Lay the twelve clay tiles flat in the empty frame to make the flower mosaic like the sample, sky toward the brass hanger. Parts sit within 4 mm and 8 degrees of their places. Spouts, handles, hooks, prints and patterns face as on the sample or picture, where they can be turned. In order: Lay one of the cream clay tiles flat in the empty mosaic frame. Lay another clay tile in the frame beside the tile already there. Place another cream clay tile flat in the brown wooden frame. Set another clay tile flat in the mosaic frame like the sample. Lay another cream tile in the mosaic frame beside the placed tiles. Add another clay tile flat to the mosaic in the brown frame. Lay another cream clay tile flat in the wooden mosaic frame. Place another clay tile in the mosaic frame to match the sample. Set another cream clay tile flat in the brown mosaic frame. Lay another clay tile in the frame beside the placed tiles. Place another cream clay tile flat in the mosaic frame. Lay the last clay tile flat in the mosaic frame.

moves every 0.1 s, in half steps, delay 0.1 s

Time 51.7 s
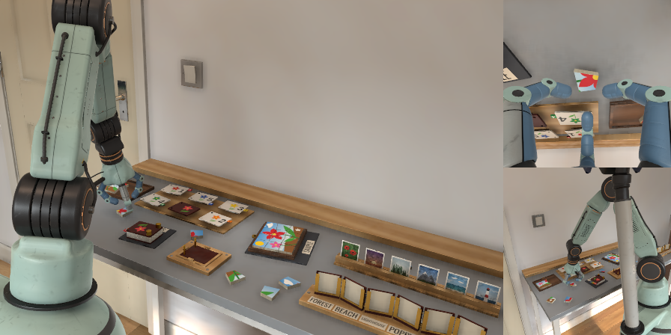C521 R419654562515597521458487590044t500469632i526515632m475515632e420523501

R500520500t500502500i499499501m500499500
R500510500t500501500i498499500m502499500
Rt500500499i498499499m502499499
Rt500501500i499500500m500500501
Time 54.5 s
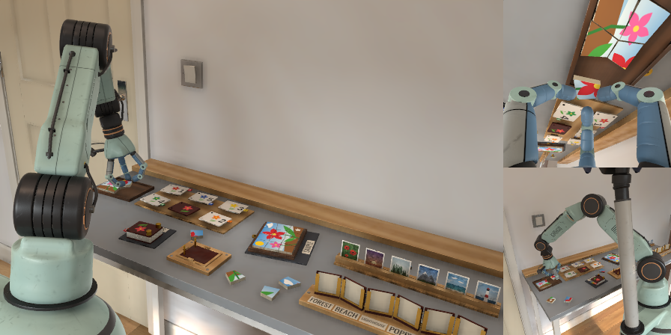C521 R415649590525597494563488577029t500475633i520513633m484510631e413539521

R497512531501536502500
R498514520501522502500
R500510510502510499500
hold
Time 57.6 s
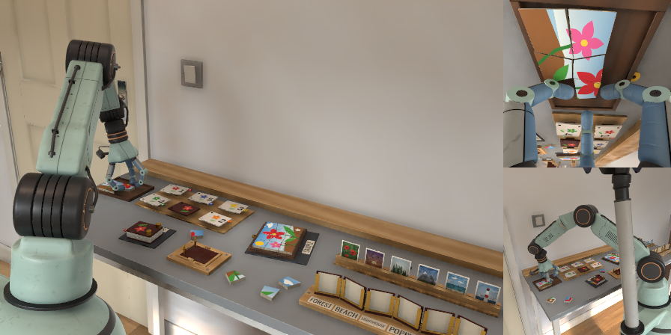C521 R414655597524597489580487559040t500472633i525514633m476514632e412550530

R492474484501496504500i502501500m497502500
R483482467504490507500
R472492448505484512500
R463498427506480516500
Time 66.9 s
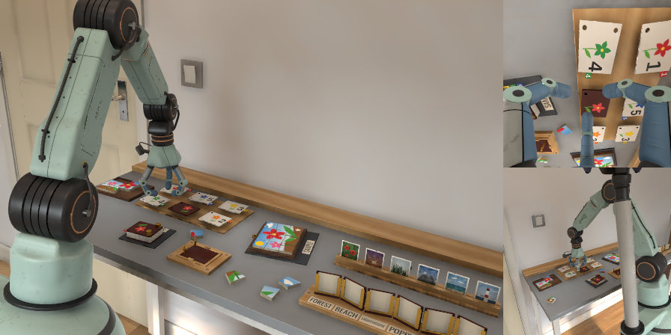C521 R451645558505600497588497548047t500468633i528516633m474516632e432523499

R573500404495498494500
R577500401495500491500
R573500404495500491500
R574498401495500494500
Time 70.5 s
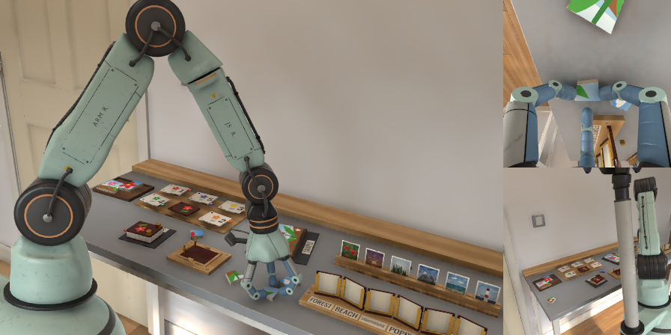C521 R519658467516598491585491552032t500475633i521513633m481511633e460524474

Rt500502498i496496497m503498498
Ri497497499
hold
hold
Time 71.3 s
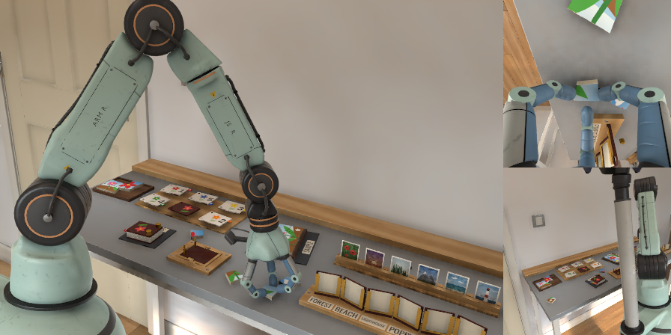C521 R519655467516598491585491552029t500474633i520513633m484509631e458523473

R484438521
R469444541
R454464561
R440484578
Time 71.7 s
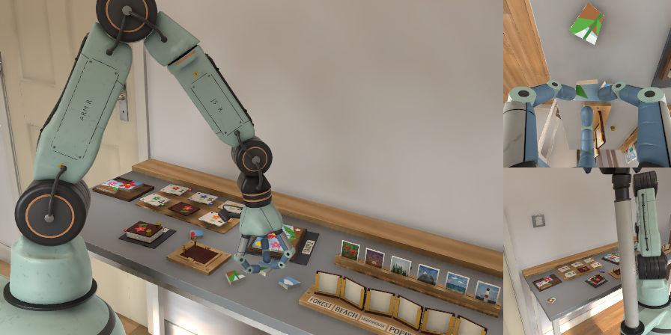C521 R513644475517598491584490553029t500475633i520513633m484509631e445517474

R430496591500498500500
R424500596
R422500597501498502500
R423500599
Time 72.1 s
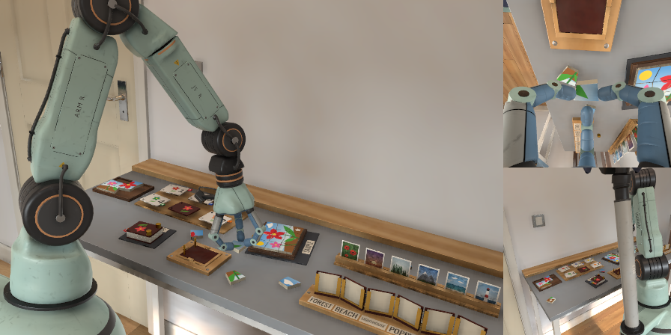C521 R497643495518598490584490554029t500475633i521513633m484509631e436515476

R422502600503498503500
R423502599
R422502600501498502500
R422502600501498502500
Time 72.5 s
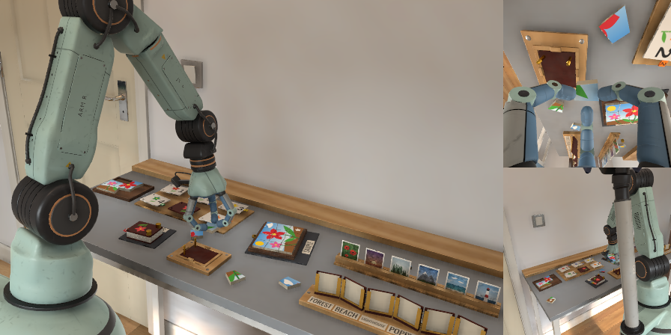C521 R483643514518598491583490555029t500475633i521513633m484509631e433515479

R422502600
R422500600503498503500
R423500602501496502500
R423502602
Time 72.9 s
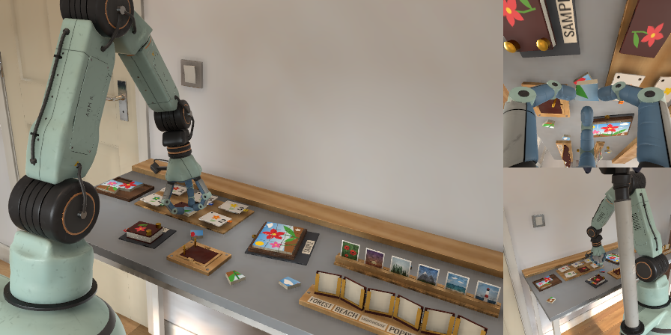C521 R464643538518598491582490556029t500475633i521513633m484509631e431518488

R422502600500498503500
R420502602
R422502600503498503500
R422502603
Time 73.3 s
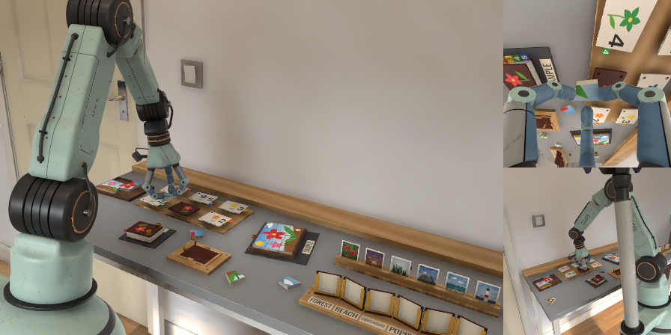C521 R449643557518598491582490557029t500475633i521513633m484509631e429522498

R423502602501498502500
R423508599
R425514595501498502500
R433528586501498502500
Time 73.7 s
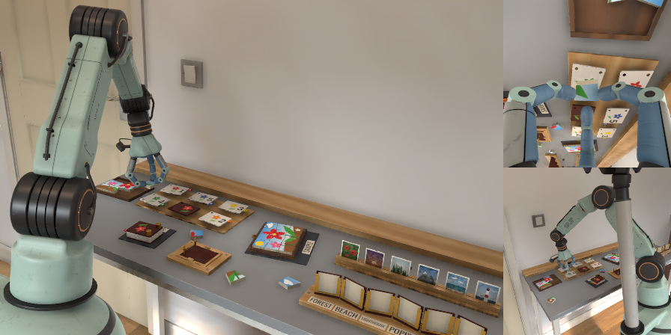C521 R432644579518598492581490558029t500475633i521513633m484509631e424531511

R448538569
R462534549501498502500
R479524528
R492512512
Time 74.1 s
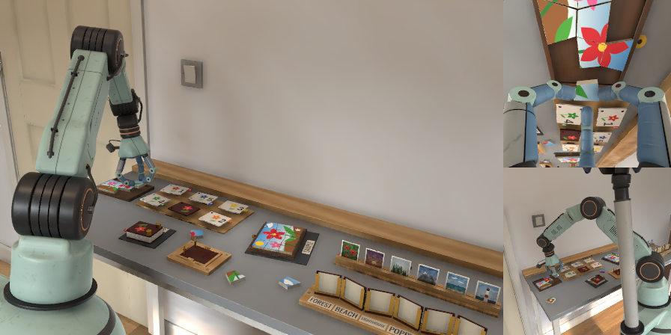C521 R422651592517598492580491559029t500475633i521513633m484509631e418542524

hold
R500500500
hold
R500502500
R502506499
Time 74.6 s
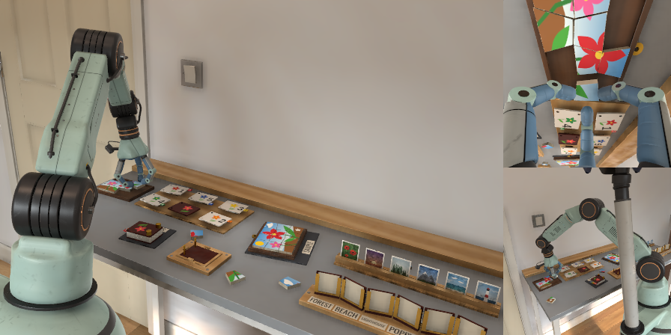C521 R421652593517598492580491559029t500475633i521513633m484509631e418543525

R502512499
R500514500
R498512501
R498506501
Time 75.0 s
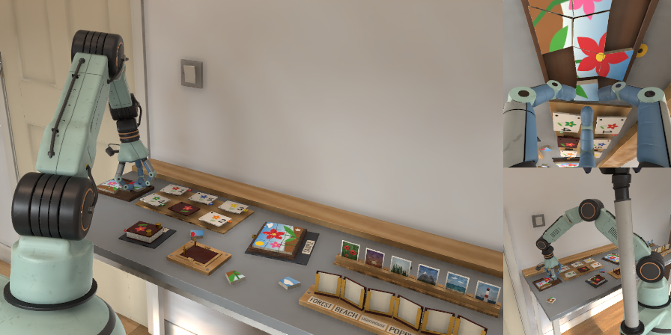C521 R421654593517598492580491559029t500475633i521513633m484509631e418544526

R497502503
R496502501
R496502501
R498504501
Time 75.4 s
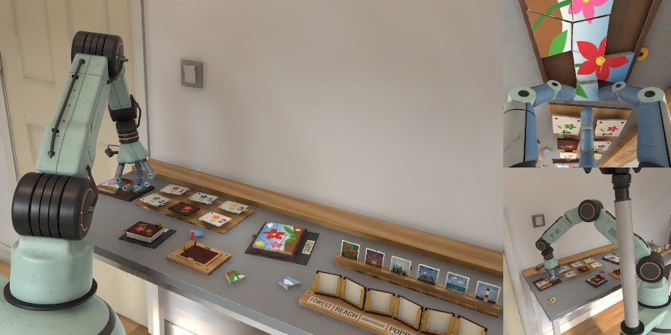C521 R421655594517598492580491559029t500475633i521513633m484509631e417545526

R500506500
R502506499
R502504499
R500502500
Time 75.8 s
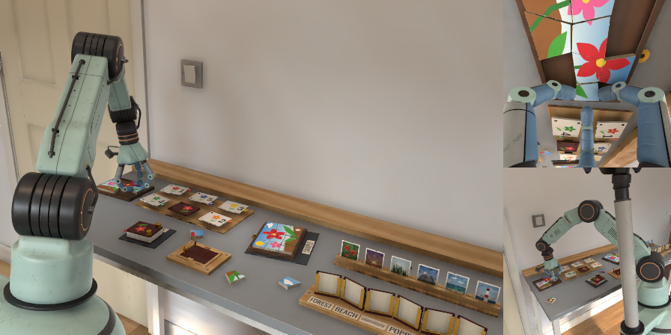C521 R421656594517598492580491559029t500475633i521513633m484509631e417545527

hold
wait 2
Rt500501500i499498499
Rt500501500i499500500
Rt500498500i502501500m498501500
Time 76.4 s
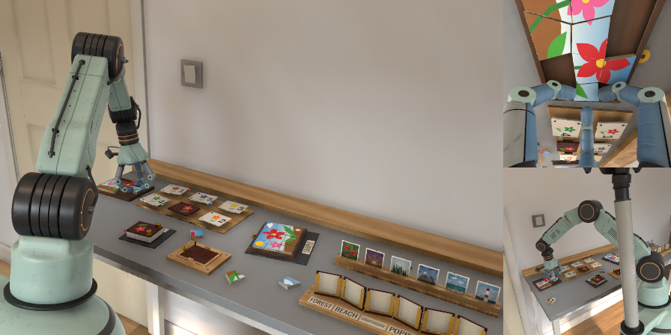C521 R421656594517598492580491559029t500474633i521513633m484509631e417546527

Rt500495500i504502500m496502500
Ri505502500m494503500
Rt500498500i503501500m493504501
Rt500501500
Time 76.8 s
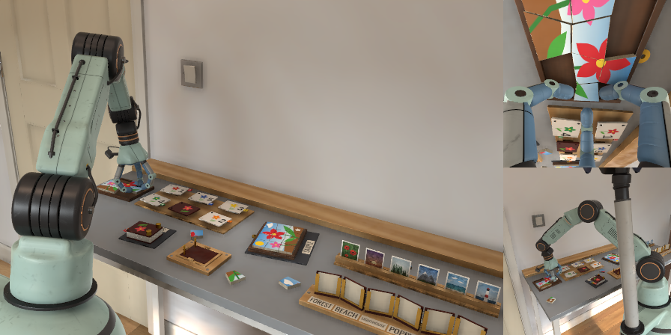C521 R421656594517598492580491559037t500470633i524514633m481511631e417546527

Ri500500499m497502501
Rm498501501
Rm499501501
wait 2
R500488500
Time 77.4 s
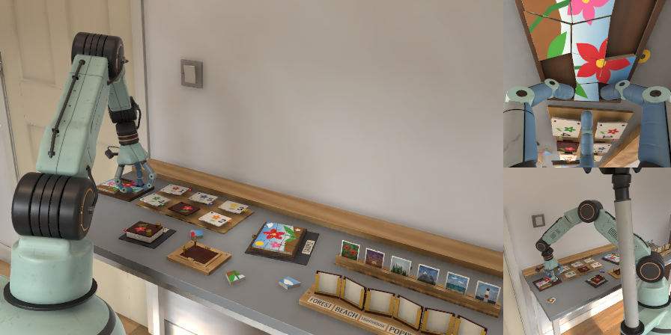C521 R421656594517598492580491559041t500471633i525515632m476514632e417546527

R502472499t500497500i503501500m497502500
R507456489500506500500
R515450477500512500500
R529462456500524500500
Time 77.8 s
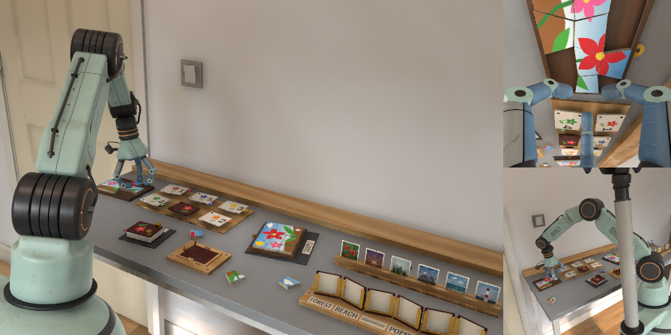C521 R422649592517598492582491556046t500469633i527515632m473516633e418541522

R543480436500536500500
R558494416501548502500
R567498401503554503500
R570498396504558505500
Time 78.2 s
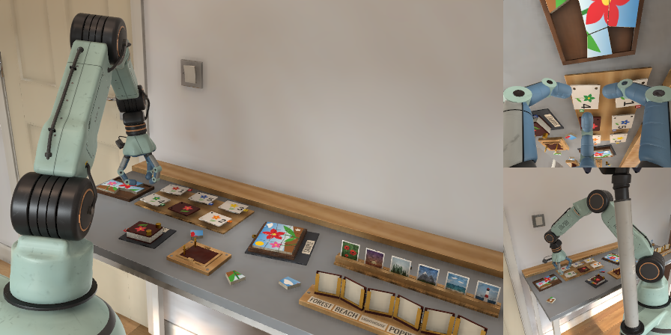C521 R430645579514598489593491535047t500468633i527516632m473516633e423533515

R569500395504558505500
R569500395505558503500
R570500393505558503500
R572498392507560502500
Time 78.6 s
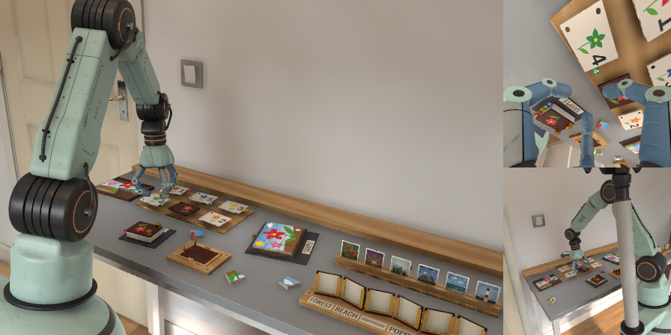C521 R445645557505599490599494492047t500468633i527516632m473516633e430524500

R571498395507558502500
R572500392507558499500
R570500393507558499500
R570500393506558498500
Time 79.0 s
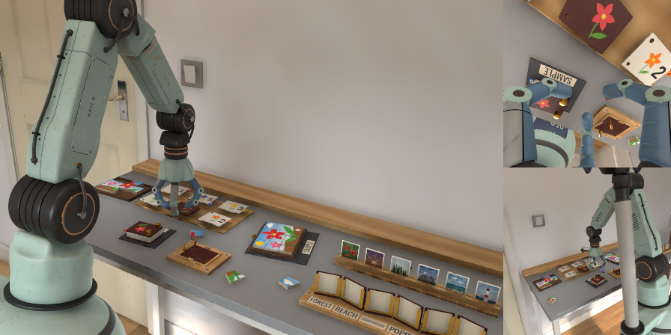C521 R462645530499600496583498445047t500468633i527516632m473516633e433516483

R572500392503560497500
R572500392503560497500
R570500396500558497500
R571504395499556498500
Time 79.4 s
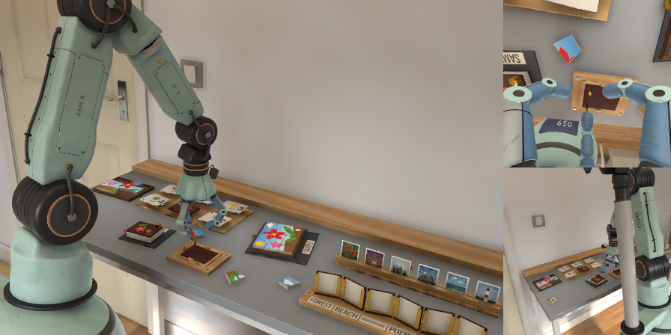C521 R475645510499600500556501417047t500468633i527516632m473516633e433514477

R570510399499554498500
R562524408499550498500
R552536424496542498500
R535534448496528498500
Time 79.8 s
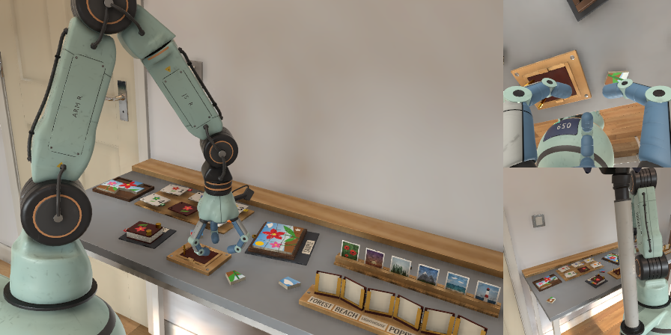C521 R490649486500600501514501401047t500468633i527516632m473516633e442516475

R521524469497516500500
R510512487
R505504496499502498500
hold
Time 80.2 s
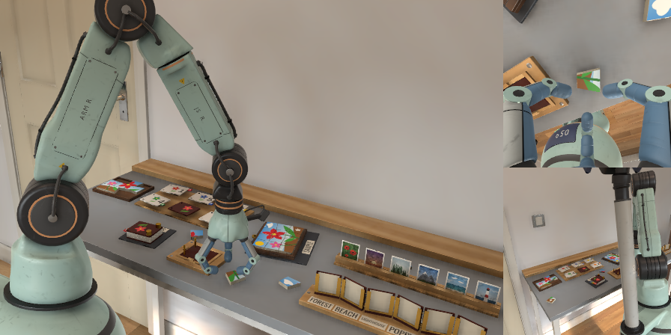C521 R494653480500600500503500400047t500468633i527516632m473516633e447518475

hold
R500508500500498500500
R502514499
R500522497500498500500
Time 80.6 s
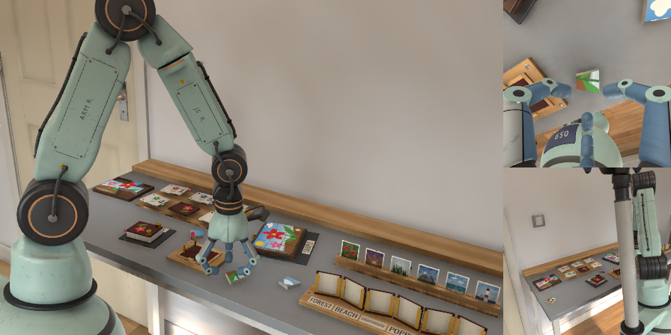C521 R494654480500600500503500400047t500468633i527516632m473516633e447518475

R499524498500498500500
R500518500
R500510500
R500504500
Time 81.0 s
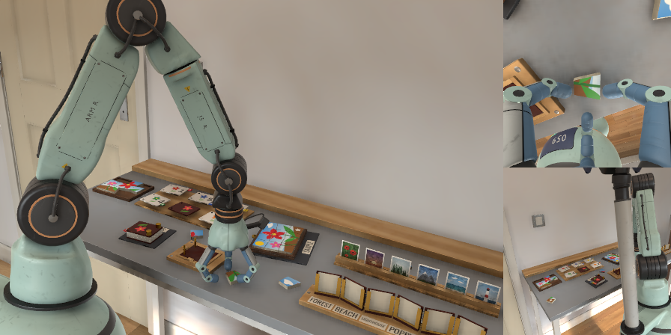C521 R494658480500600500504500400047t500468633i527516632m473516633e451520476

hold
hold
Rt500504500i496498500m504497500
hold
Ri496498500m504497500
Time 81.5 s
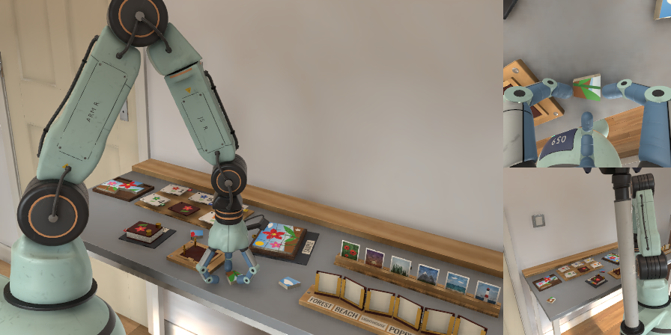C521 R494659480500600500504500400043t500470633i526515632m474515633e452520476

Rt500505500i496498500m504498500
Rt500503499i498499499m502499499
Rt500503498i498498498
Ri498497498
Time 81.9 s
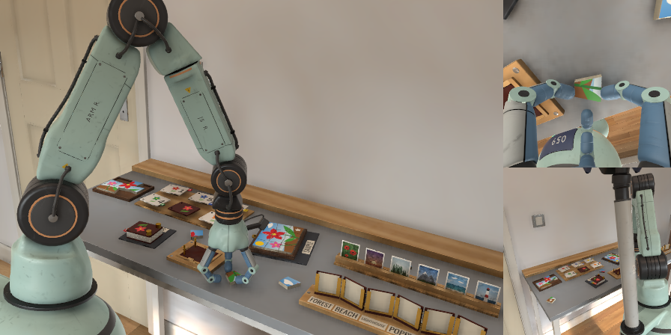C521 R494658480500600500504500400038t500473633i524515633m478512632e451520476

hold
hold
R500488500
R498474501
